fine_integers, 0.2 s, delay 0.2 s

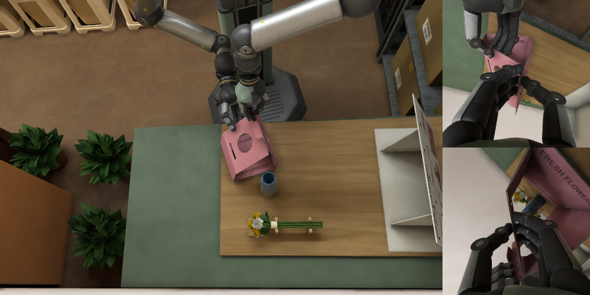R 450 -163 956, 98 -7 -19, -10 69 -72, 0, tips 0 -13 145, 23 2 144, 0 4 145, -23 5 146. L 454 -100 1048, 25 -4 -97, -6 100 -6, 0, tips 0 16 143, 23 3 145, 0 1 146, -23 0 147. Base. Camera 980 -184 2176, -36 -3 -93, 21 97 -11
44983,-16284,95555,-6637,16851,-6376,0,0,-1258,14527,2303,168,14405,0,392,14521,-2303,520,14583,45396,-10030,104780,-951,28843,-746,0,0,1614,14339,2303,280,14510,0,71,14599,-2303,-40,14656,0,0,0

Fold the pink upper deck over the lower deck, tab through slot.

45013,-17110,95237,-6891,16863,-6466,0,0,-377,14172,2303,-296,14200,0,73,14359,-2303,-11,14361,45519,-11168,104500,-1104,28845,-459,0,0,897,14068,2303,414,14398,0,868,14198,-2303,494,14435,17,-8,-1
